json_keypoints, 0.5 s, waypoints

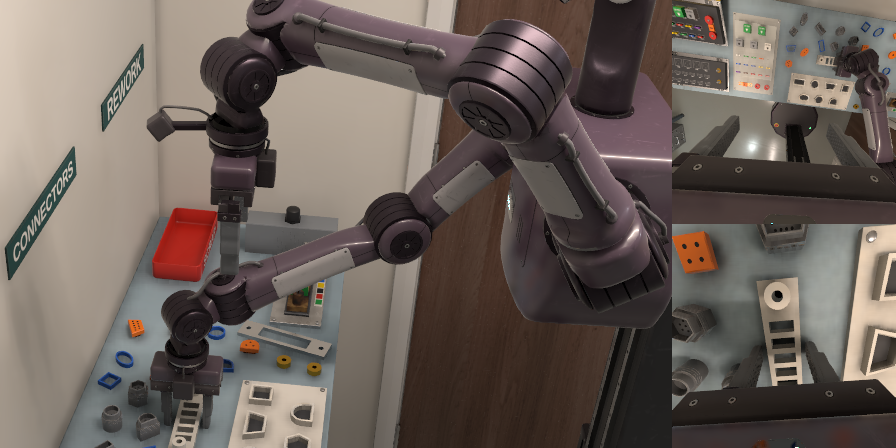R 600 -84 14, 0 0 -100, -100 3 0, 53. L 508 156 522, 0 0 -100, 0 -100 0, 110. Base. Camera 422 1161 1138, -3 -86 -51, -100 -1 7
{"right": {"points": [599.9, -83.8, 133.9, 636.5, -84.9, 14.0, 563.5, -82.7, 13.9]}, "left": {"points": [508.0, 156.2, 641.6, 507.8, 91.0, 521.6, 508.0, 221.0, 521.5]}, "base": [0.0, 0.0, 0.000]}

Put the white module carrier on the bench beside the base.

{"right": {"points": [599.6, -84.2, 133.9, 610.8, -84.3, 13.8, 587.5, -83.6, 13.9]}, "left": {"points": [508.5, 155.2, 641.8, 508.2, 90.5, 521.7, 508.4, 220.5, 522.0]}, "base": [0.0, 0.0, 0.001]}
